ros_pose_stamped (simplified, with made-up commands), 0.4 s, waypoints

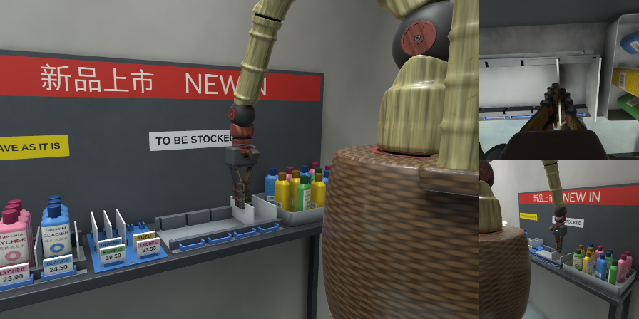R 540 -135 73, 0 0 -100, -42 -91 0, 3. Base. Camera -35 662 368, 58 -80 -16, -81 -59 0
pose: {position: {x: 0.5404, y: -0.1349, z: 0.0732}, orientation: {x: 0.977, y: -0.213, z: -0.001, w: 0.001}}
gripper: {position: 0.0026}
base: {forward: 0.0000, left: 0.0000, turn_left: 0.000}

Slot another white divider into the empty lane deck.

pose: {position: {x: 0.5396, y: -0.1352, z: 0.0634}, orientation: {x: 0.977, y: -0.213, z: 0.000, w: 0.000}}
gripper: {position: 0.0000}
base: {forward: -0.0001, left: -0.0002, turn_left: 0.000}
